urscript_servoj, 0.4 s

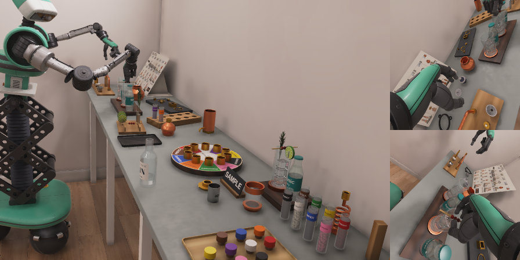R joints 67 25 -41 81 81 -90 -46, 552 -69 164, 2 0 -100, 5 100 0, 7, tips 17 31 106, 18 62 108, 6 43 69, -10 42 61, -22 41 55. L joints 66 75 -40 97 96 -75 -17, 520 359 243, 0 -1 -100, -82 57 -1, 52, tips 15 -13 124, 24 -80 125, 6 -80 125, -10 -40 66, -21 -39 59. Torso joints 237. Base. Camera 178 -2134 568, 35 89 -30, 94 -34 7
servoj([1.1698, 0.4388, -0.7140, 1.4088, 1.4179, -1.5689, -0.8041]) # right
rq_move(237) # right
set_thumb([0.017, 0.031, 0.106]) # right
set_index([0.018, 0.062, 0.108]) # right
set_middle([0.006, 0.043, 0.069]) # right
set_ring([-0.010, 0.042, 0.061]) # right
set_little([-0.022, 0.041, 0.055]) # right
servoj([1.1539, 1.3108, -0.6910, 1.6938, 1.6735, -1.3032, -0.2937]) # left
rq_move(118) # left
set_thumb([0.015, -0.013, 0.124]) # left
set_index([0.024, -0.080, 0.125]) # left
set_middle([0.006, -0.080, 0.125]) # left
set_ring([-0.010, -0.040, 0.066]) # left
set_little([-0.021, -0.039, 0.059]) # left
set_torso([0.237])
set_base([0.000, 0.000, 0.0000])

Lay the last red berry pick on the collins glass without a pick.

servoj([1.1779, 0.4393, -0.7103, 1.4122, 1.4219, -1.5780, -0.7969]) # right
rq_move(233) # right
set_thumb([0.017, 0.030, 0.106]) # right
set_index([0.018, 0.064, 0.107]) # right
set_middle([0.006, 0.043, 0.073]) # right
set_ring([-0.010, 0.042, 0.064]) # right
set_little([-0.022, 0.041, 0.057]) # right
rq_move(117) # left
set_little([-0.021, -0.040, 0.059]) # left
